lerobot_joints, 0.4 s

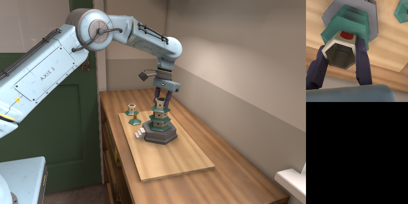R joints -24 46 0 64 -32 101 -35, 601 236 161, -22 -11 -97, -47 88 0, 41. Torso joints 459. Camera 317 -457 464, 33 86 -39, 94 -34 6
{"j1.pos": -23.6, "j2.pos": 46.4, "j3.pos": 0.4, "j4.pos": 63.8, "j5.pos": -32.4, "j6.pos": 101.4, "j7.pos": -35.1, "grip.pos": 57, "t1.pos": 458.7}

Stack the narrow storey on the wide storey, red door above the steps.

{"j1.pos": -23.6, "j2.pos": 46.6, "j3.pos": 0.4, "j4.pos": 64.4, "j5.pos": -31.9, "j6.pos": 100.1, "j7.pos": -34.5, "grip.pos": 44, "t1.pos": 458.7}
